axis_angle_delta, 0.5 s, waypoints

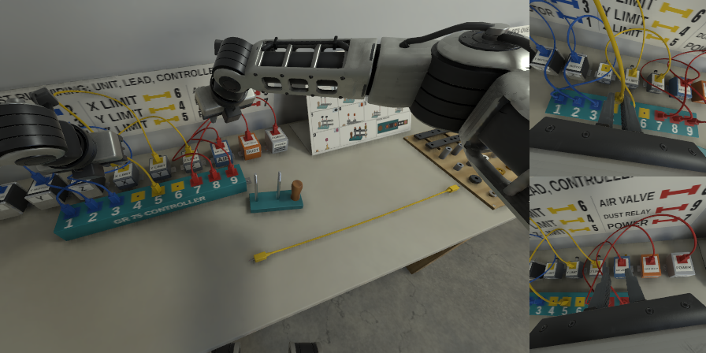R 584 111 201, 56 32 -77, 49 -87 0, 26. L 450 329 176, 60 22 -77, 32 -95 -2, 13. Base. Head 0 48. Camera 118 0 494, 67 0 -74, 0 -100 0

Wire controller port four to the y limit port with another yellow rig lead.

right position: 0.1 0.0 0.0
left position: -0.5 -0.2 -8.3; rotation: -0.58 -0.58 0.58 1.7; gripper: 0.0
base: 0.0 0.0 0.0
